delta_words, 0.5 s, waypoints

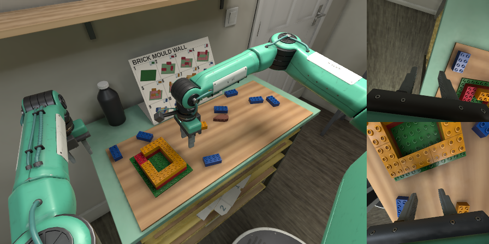R -4 518 437, 0 100 0, -47 0 88, 44. L -360 491 359, 0 100 0, 79 0 62, 44. Camera 600, -3 70 72, 100 4 0

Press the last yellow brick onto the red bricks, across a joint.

R right 68 down 23 away 131 tipnear 1 cw 12 L right 0 tipaway 0
